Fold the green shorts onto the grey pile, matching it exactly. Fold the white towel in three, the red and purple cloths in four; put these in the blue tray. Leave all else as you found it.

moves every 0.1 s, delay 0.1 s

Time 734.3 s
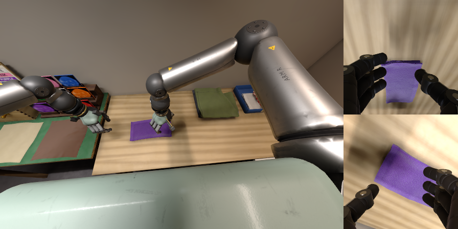C558 R485643326499600507420504440067t500457645i523542646m500542646r477541646e550540330 L408641324524597506491496599043t500531645i523471647m500470646r477471646e357547259 E495558

R482515506498515501500
R482515506498515501500
R483515505498514501500
R483515505498514501500
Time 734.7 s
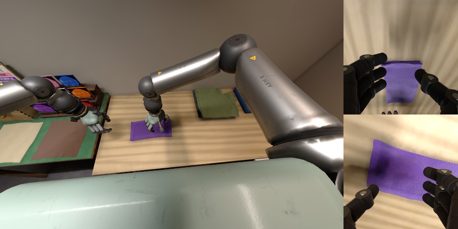C558 R477650328500600504408501460067t500457645i523542646m500542646r477541646e543548329 L409642324524597506491496599043t500531645i523471647m500470646r477471646e358548259 E495558

R482515505498515501500
R482515506499515501500
R483515506499514502500e483513495
R487516504499509502500
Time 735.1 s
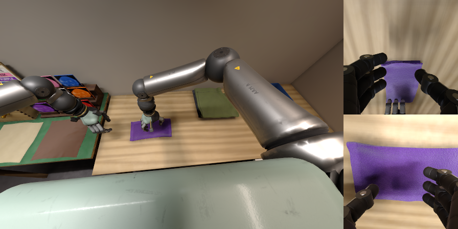C558 R469657331499600501402499481067t500457645i523542646m500542646r477541646e535555327 L409642324524597506491496599043t500531645i523471647m500470646r477471646e358547259 E495558

R492516504500505502500
R494517503500504501500
R495516503500503501500
R497513501
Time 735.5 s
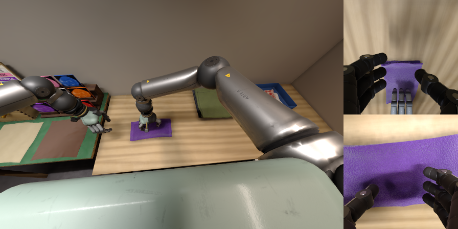C558 R465665333497600499401497490067t500457645i523542646m500542646r477541646e531560326 L409642324524597506491496599043t500531645i523471647m500470646r477471646e358548259 E495558

R500509500501501501500
R501508499
R502508499
hold
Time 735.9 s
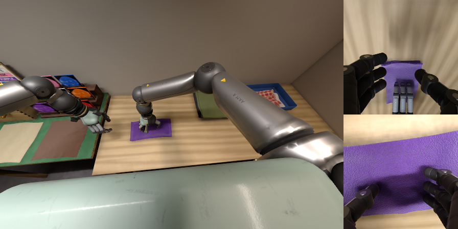C558 R464670333497600500400497491067t500457645i523542646m500542646r477541646e531563325 L409642324524597506491496599043t500531645i523471647m500470646r477471646e358548259 E495558

R501501499
hold
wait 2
R501500499
R501501499
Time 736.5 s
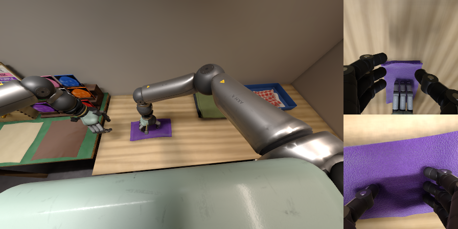C558 R464671333497600500400497491067t500457645i523542646m500542646r477541646e531563325 L409642324524597506491496599043t500531645i523471647m500470646r477471646e358548259 E495558

R501502499
R501502499
R501502499
R501502499t500499500
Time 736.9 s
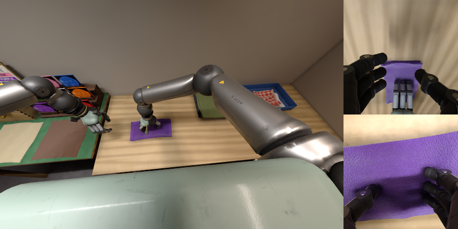C558 R464672333497600500400497491067t500457645i523542646m500542646r477541646e531564325 L409642324524597506491496599043t500531645i523471647m500470646r477471646e358548259 E495558

R501502499
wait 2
R501502499i500500501r500501501
Rm500501501
hold
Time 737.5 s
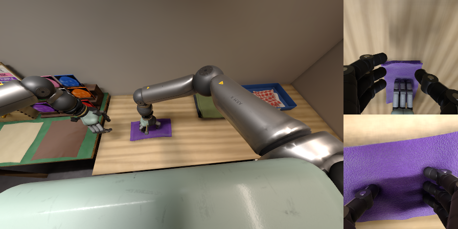C558 R464672334497600500400497491067t500457645i523541647m500542647r477542647e530564325 L409642324524597506491496599043t500531645i523471647m500470646r477471646e358548259 E495558

hold
Rt500502500i500498500m500499500r500499500
Rt500505501i500495500m500495500r500495500
hold
Rt500505500i500495500m500495500r500495500
Rt500505500i500495500m500495500r500495500
Ri500495500m500495500r500495500
Rt500505500i500495500m500495500r500495500
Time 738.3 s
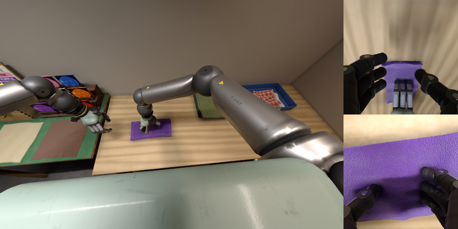C558 R464672334497600500400497491060t500459645i523537647m500537647r477537647e530564325 L409642324524597506491496599043t500531645i523471647m500470646r477471646e358548259 E495558

Rt500505500i500495500m500495500r500495500
Rt500505500i500495500m500495500r500495500
Rt500505500i500494500m500494500r500494500
R501501499t500505500m500494500r500494500
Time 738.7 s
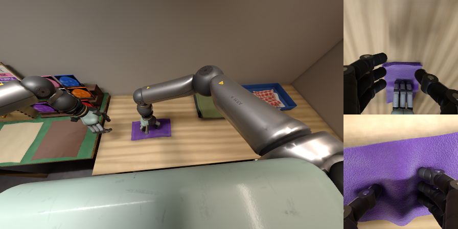C558 R464672334497600500400497491052t500462645i523532647m500532647r477532647e530564325 L409642324524597506491496599043t500531645i523471647m500470646r477471646e358548259 E495558

Rt500505500i500494500m500494500r500494500
R501502499t500505500i500494500m500494500r500494500
Rt500505500i500494500m500494500r500494500
Rt500505500i500494500m500494500r500494500
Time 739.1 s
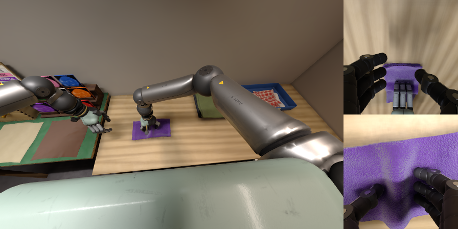C558 R464672334497600500400497491043t500465645i523526647m500526647r477525647e530564325 L409642324524597506491496599043t500531645i523471647m500470646r477471646e358548259 E495558

Rt500505500i500494500m500494500r500494500
Rt500506500i500494500m500494500r500494500
Ri500494500m500494500r500494500
Rt500506500i500494500m500494500r500494500
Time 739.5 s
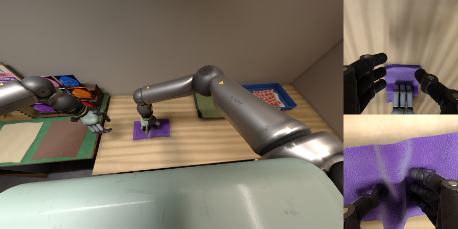C558 R464672334497600500400497491034t500468645i523520647m500520647r477519647e530564325 L409642324524597506491496599043t500531645i523471647m500470646r477471646e358548259 E495558

Rt500506499i500494499m500494499r500493499
Rt500506499i500494499m500493499r500493499
Rt500506500i500494500m500494500r500494500
Ri500495500m500495500r500494500
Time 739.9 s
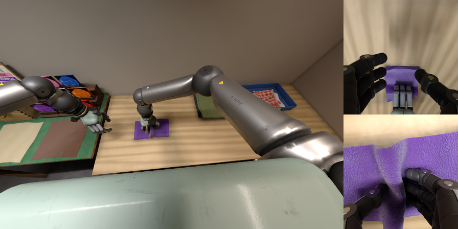C558 R464672334497600500400497491023t500473645i523514646m500513647r477513647e530564325 L409642324524597506491496599043t500531645i523471647m500470646r477471646e358548259 E495558

Rt500505500i500495500m500495500r500495500
Rt500505500i500495500m500494500r500494500
Rt500506500i500495500m500494500r500494500
Ri500495500m500494500r500494500
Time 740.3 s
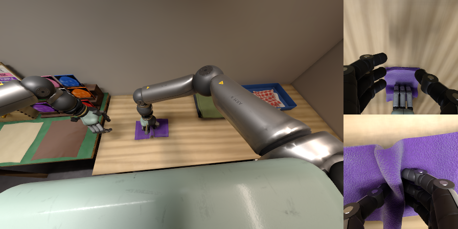C558 R464672334497600500400497491015t500476645i523509647m500509647r477508648e530564325 L409642324524597506491496599043t500531645i523471647m500470646r477471646e358548259 E495558

Rt500503500i500494500m500493499r500493499
Rt500501500i500494500m500493499r500493499
Ri500494500m500493499
Rt500507498i500497498m500495498r500495498
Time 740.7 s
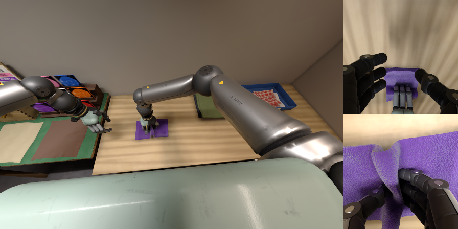C558 R464672334496600500400496491011t500476646i523504648m500505648r477503648e530564325 L409642324524597506491496599043t500531645i523471647m500470646r477471646e358548259 E495558

Rt500519493i500492495m500490495r500491495
R503502499t500528488i500488493m500485492r500486492
Rt500530486i500487494m500484492r500485492
Ri500489495
Rt500527487r500489494
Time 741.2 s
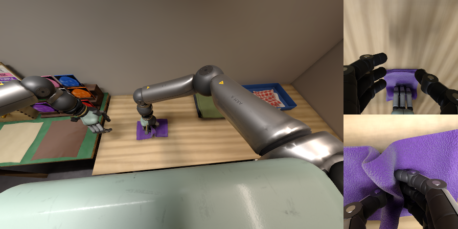C558 R464672334497600500400497491007t500480645i523499644m500505647r477498645e530564325 L409642324524597506491496599043t500531645i523471647m500470646r477471646e358548259 E495558

R501502498i500491495
hold
hold
R501502499
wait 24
R501494499
R501489498500499499500
R501487498
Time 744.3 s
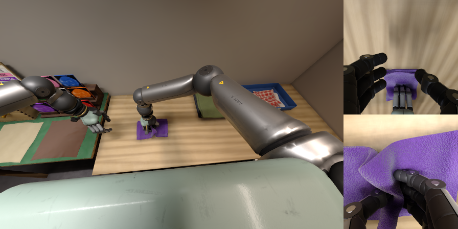C558 R464670334497600500400497491006t500481645i523499644m500505647r477497645e531563325 L409642324524597506491496599043t500531645i523471647m500470646r477471646e358548259 E495558

R501485498500500498500
R501484499
R501483499499500499500
R501480500
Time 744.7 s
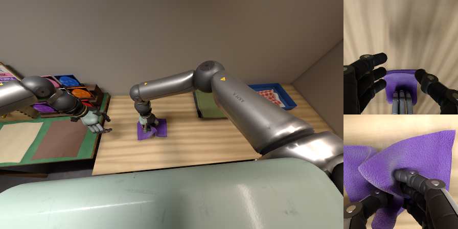C558 R464664333499600500400499491006t500481645i523499644m500505647r477497644e530559325 L409641324524597506491496599043t500531645i523471647m500470646r477471646e358548259 E495558

R502477500500500499500
R502475499
R501474499e501482501
R501474500e499478501
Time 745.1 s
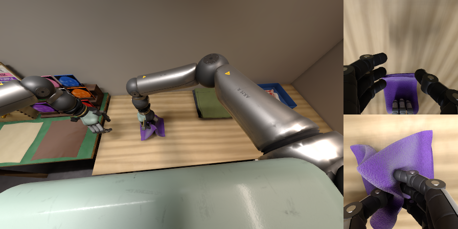C558 R464655333500600500400500491006t500481645i523499644m500505647r477497644e532553326 L409642324524597506491496599043t500531645i523471647m500470646r477471646e358548259 E495558

R501475500e498476501
R502477500e500478501
R503479500
R504480500e502484500
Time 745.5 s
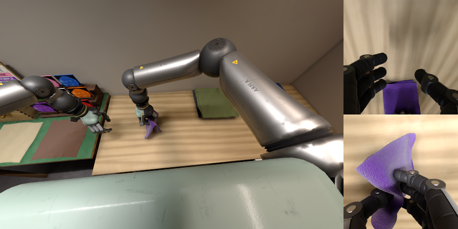C558 R465645334500600500400500491006t500481645i523499644m500505647r477497644e533544327 L409642324524597506491496599043t500531645i523471647m500470646r477471646e358547259 E495558

R504481499e502479499
R503479500e500480498
R503481500e502487499
R502488499e500493499
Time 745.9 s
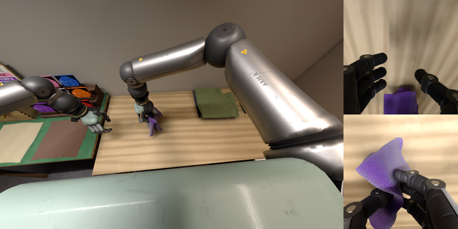C558 R465636334500600500400500491006t500481645i523499644m500505647r477497644e534536326 L409642324524597506491496599043t500531645i523471647m500470646r477471646e358548259 E495558

hold
hold
hold
hold
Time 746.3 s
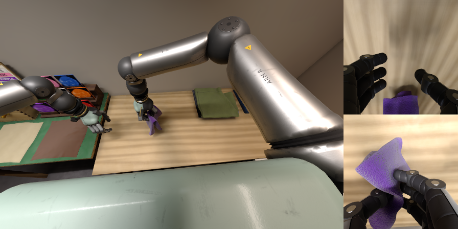C558 R466634334500600500400500491006t500481645i523499644m500505647r477497644e534535326 L409642324524597506491496599043t500531645i523471647m500470646r477471646e358547259 E495558

hold
hold
hold
hold
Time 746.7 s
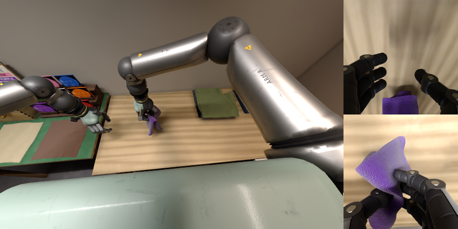C558 R466634334500600500400500491006t500481645i523499644m500505647r477497644e534535326 L409641324524597506491496599043t500531645i523471647m500470646r477471646e358548259 E495558

hold
hold
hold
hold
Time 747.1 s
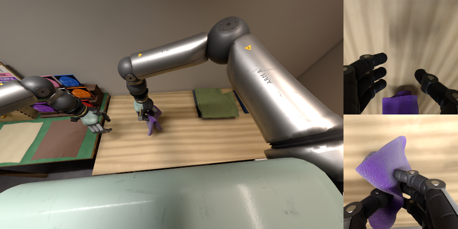C558 R466634334500600500400500491006t500481645i523499644m500505647r477497644e534535326 L409642324524597506491496599043t500531645i523471647m500470646r477471646e358548259 E495558

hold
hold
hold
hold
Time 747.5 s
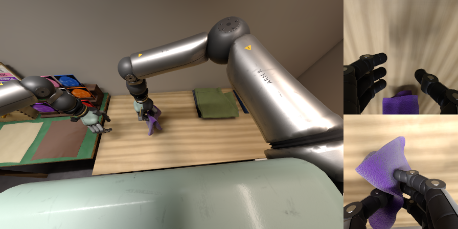C558 R466634334500600500400500491006t500481645i523499644m500505647r477497644e534535326 L409642324524597506491496599043t500531645i523471647m500470646r477471646e358548259 E495558

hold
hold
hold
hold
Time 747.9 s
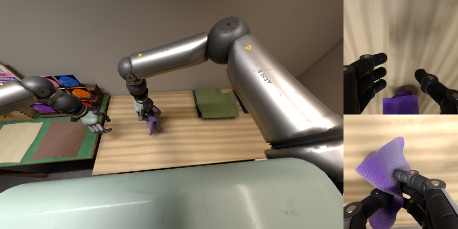C558 R466634334500600500400500491006t500481645i523499644m500505647r477497644e534535326 L409642324524597506491496599043t500531645i523471647m500470646r477471646e358548259 E495558

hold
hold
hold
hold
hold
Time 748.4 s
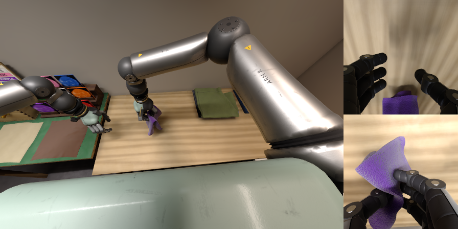C558 R466634334500600500400500491006t500481645i523499644m500505647r477497644e534535326 L409642324524597506491496599043t500531645i523471647m500470646r477471646e358548259 E495558

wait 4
Rt500517493i500499498m500491495r500497497
Rt500513498i500509501m500498497r500507500
Rm500497497
Ri500510502m500495496r500509501
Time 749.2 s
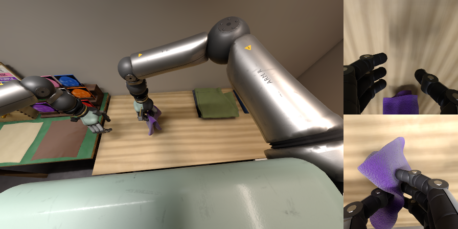C558 R466634334500600500400500491008t500483645i523506645m500509647r477503645e534535326 L409642324524597506491496599043t500531645i523471647m500470646r477471646e358548259 E495558

Rt500511498i500507502m500492496r500510502
Rm500490495
hold
hold
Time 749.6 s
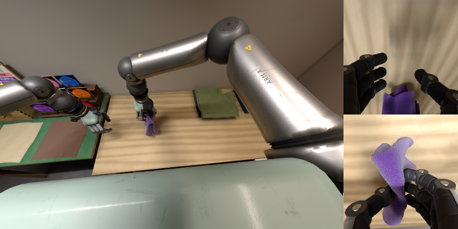C558 R466634334500600500400500491007t500486646i523512647m500511647r477512647e534535326 L409642324524597506491496599043t500531645i523471647m500470646r477471646e358548259 E495558

hold
hold
hold
hold
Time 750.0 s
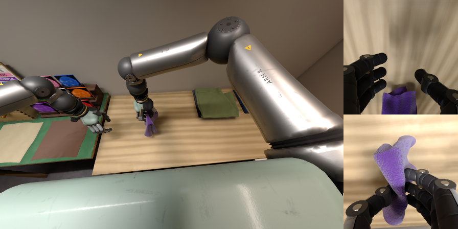C558 R466634334500600500400500491007t500487646i523512647m500511647r477513647e534535326 L409642324524597506491496599043t500531645i523471647m500470646r477471646e358548259 E495558

hold
hold
hold
hold
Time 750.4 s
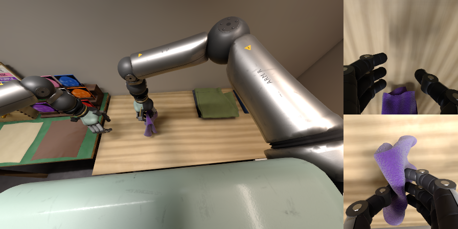C558 R466634334500600500400500491007t500487646i523513647m500511647r477513647e534535326 L409642324524597506491496599043t500531645i523471647m500470646r477471646e358548259 E495558

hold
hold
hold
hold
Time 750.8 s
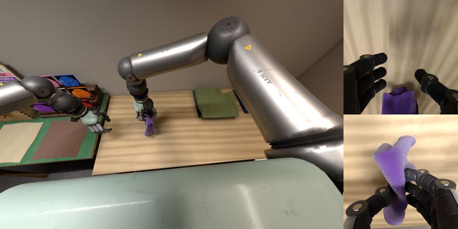C558 R466634334500600500400500491007t500487646i523513647m500511647r477513647e534535326 L409642324524597506491496599043t500531645i523471647m500470646r477471646e358548259 E495558

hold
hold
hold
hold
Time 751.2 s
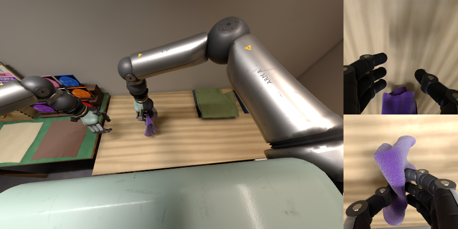C558 R466634334500600500400500491007t500487646i523513647m500511647r477513647e534535326 L409642324524597506491496599043t500531645i523471647m500470646r477471646e358548259 E495558

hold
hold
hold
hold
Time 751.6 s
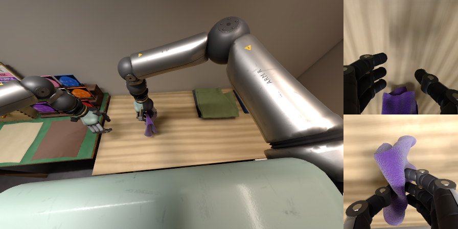C558 R466634334500600500400500491007t500487646i523513647m500511647r477513647e534535326 L409642324524597506491496599043t500531645i523471647m500470646r477471646e358548259 E495558

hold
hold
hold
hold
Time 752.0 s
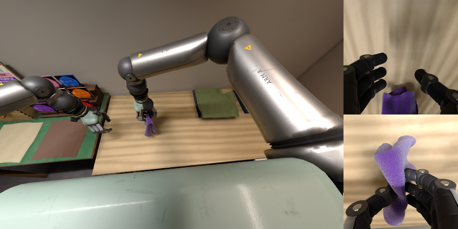C558 R466634334500600500400500491007t500487646i523513647m500511647r477513647e534535326 L409642324524597506491496599043t500531645i523471647m500470646r477471646e358548259 E495558

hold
B502497500
B508489500
B516478500
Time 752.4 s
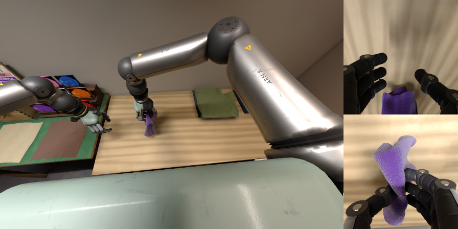C558 R466634334500600500400500491007t500487646i523513647m500511647r477513647e535535327 L409642324524597506491496599043t500531645i523471647m500470646r477471646e359548260 E495558

R505500502 B523468500
B529459499
B534452499
B536450500
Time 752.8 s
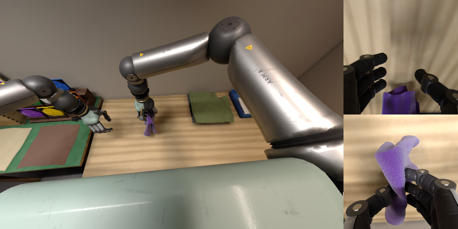C558 R467634334500600500400500491007t500487646i523513647m500511647r477513647e535535327 L409642324524597506491496600043t500531645i523471647m500470646r477471646e358547260 E495558

B535451500
B533455499
B528461499
B522469500
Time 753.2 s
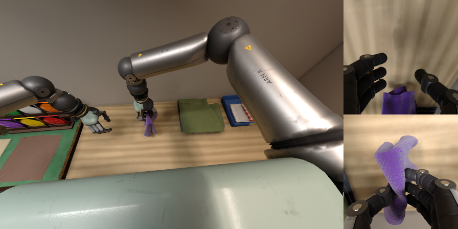C558 R465634333500600499400500490007t500487646i523513647m500511647r477513647e533535325 L408641323524597506491496600043t500531645i523471647m500470646r477471646e357547258 E495558

B515479500
B507491500
hold
hold
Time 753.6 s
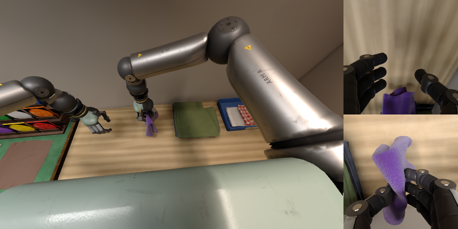C558 R465634333500600499400500490007t500487646i523513647m500511647r477513647e533535325 L408641323523597506491496600043t500531645i523471647m500470646r477471646e357547257 E495558

B500500500
hold
hold
R516493504
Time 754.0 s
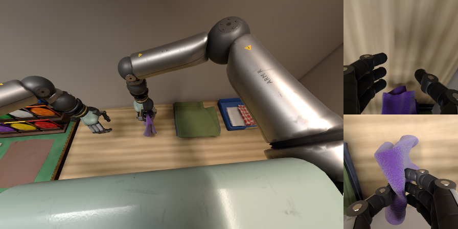C558 R466634334500600500400500491007t500487646i523513647m500511647r477513647e534535326 L409642324524597506491496599043t500531645i523471647m500470646r477471646e358548259 E495558

R526486504
R530483504
R531484505e525482501
R531484506e524476498
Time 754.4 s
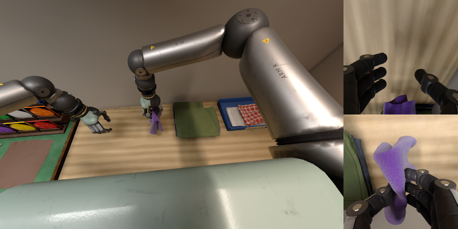C558 R478628337500600500400500490007t500487646i523513647m500511647r477513647e546529328 L409641324524597506491496599043t500531645i523471647m500470646r477471646e358548259 E495558

R531485506e525481498
R531485506
R530484506
R531484506
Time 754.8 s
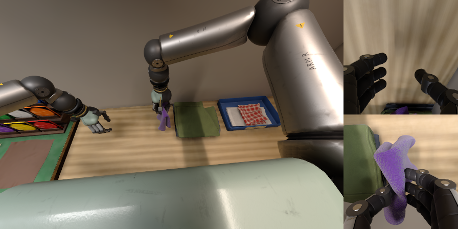C558 R490622340500600500400500490007t500487646i523513647m500511647r477513647e558522327 L409642324524597506491496599043t500531645i523471647m500470646r477471646e358548259 E495558

R531484505
R530484505
R531486506
R537491506e528491492 L501499499
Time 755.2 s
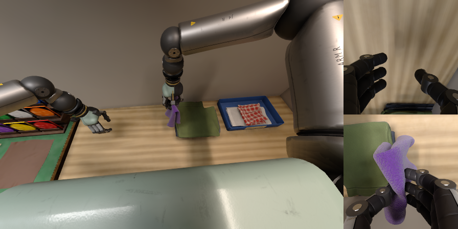C558 R503615343500600500400500490007t500487646i523513647m500511647r477513647e571519325 L408642324524597506491496599043t500531645i523471647m500470646r477471646e358548259 E495558

R542496505500500499500e531494491
R545499504
R545500504500500499500
R545499505
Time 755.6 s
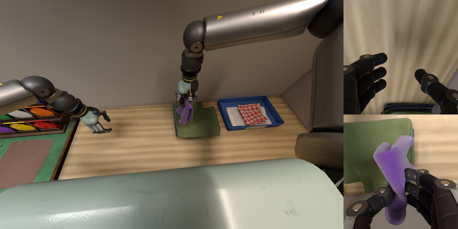C558 R522615345501600500400501490007t500487646i523513647m500511647r477513647e586517320 L408641324524597506491496599043t500531645i523471647m500470646r477471646e357547259 E495558

R544499505500500499500
R544499505e529500486
R544499504500500499500e528499485
R544499504e528501484
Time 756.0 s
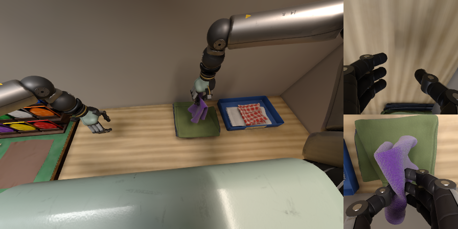C558 R540615348502600500400502490007t500487646i523513647m500511647r477513647e600518314 L408641324524597506491496599043t500531645i523471647m500470646r477471646e357548259 E495558

R544499505e526503484
R544499505500500499500
R545499505
R544500504501500499500
